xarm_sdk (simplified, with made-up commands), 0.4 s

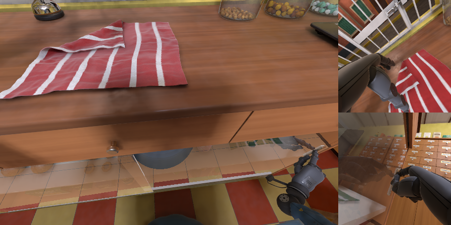R 358 -644 465, 57 -68 -45, 7 -51 86, 0, tips 35 77 94, 29 107 122, 6 40 65, -13 38 59. L 585 66 1066, 0 0 -100, -100 0 0, 96, tips 17 13 122, 29 -106 123, 6 -107 125, -18 -107 121. Camera 263 -14 1077, 61 -11 -78, -18 -98 0
right.set_servo_cartesian([357.8, -644.2, 465.1, 117.7, -14.0, 32.7])
right.set_gripper_position(0)
right.move_thumb(35.4, 77.3, 94.4)
right.move_index(29.2, 107.4, 122.3)
right.move_middle(5.6, 39.8, 65.0)
right.move_ring(-13.0, 37.6, 59.2)
left.set_servo_cartesian([585.3, 65.8, 1066.5, -180.0, 0.0, -89.8])
left.set_gripper_position(850)
left.move_thumb(16.9, 12.6, 122.0)
left.move_index(29.1, -106.0, 123.5)
left.move_middle(5.6, -106.9, 124.6)
left.move_ring(-18.0, -107.0, 121.0)

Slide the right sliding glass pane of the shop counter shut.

right.set_servo_cartesian([361.8, -657.2, 465.4, 119.0, -14.2, 32.4])
right.move_thumb(34.8, 77.1, 94.7)
right.move_index(30.2, 115.3, 117.7)
right.move_middle(5.6, 39.4, 65.5)
right.move_ring(-12.8, 37.6, 59.1)
left.set_servo_cartesian([585.6, 65.4, 1066.2, -180.0, 0.1, -89.8])
